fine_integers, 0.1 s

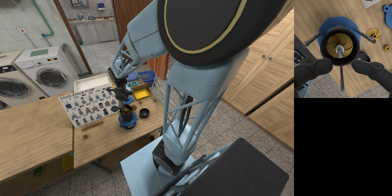R 489 65 1068, 8 1 -100, 76 -65 5, 33, tips 0 -29 158, 30 120 161, 0 27 160, -30 124 157. Base. Camera 8 163 1632, 58 -35 -73, -51 -86 0
48920,6547,106838,28286,13070,1180,3343,0,-2925,15804,3034,11985,16126,0,2748,16027,-3034,12440,15711,0,0,0

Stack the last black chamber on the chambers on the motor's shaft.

49103,3414,109628,29128,11785,861,5412,0,-4125,16504,3034,12465,15739,0,3948,16727,-3034,12459,15693,15,0,1
